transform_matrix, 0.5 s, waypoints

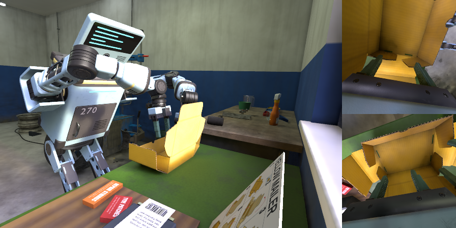R 552 26 140, 22 0 -97, 5 100 1, 62. L 571 181 88, -7 -10 -99, -100 6 7, 86. Base. Camera 1008 -647 375, -52 84 -18, 84 54 5
right matrix: -0.973 0.046 0.224 0.552 0.046 0.999 -0.003 0.026 -0.224 0.007 -0.975 0.140; gripper: 0.062
left matrix: -0.051 -0.996 -0.071 0.571 -0.993 0.058 -0.101 0.181 0.105 0.066 -0.992 0.088; gripper: 0.086
base: 0.000 0.000 0.000

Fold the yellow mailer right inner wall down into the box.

right matrix: -0.968 0.046 0.248 0.560 0.046 0.999 -0.002 -0.080 -0.248 0.010 -0.969 0.156; gripper: 0.010
left matrix: -0.050 -0.994 -0.092 0.570 -0.993 0.059 -0.098 0.181 0.103 0.086 -0.991 0.081; gripper: 0.087
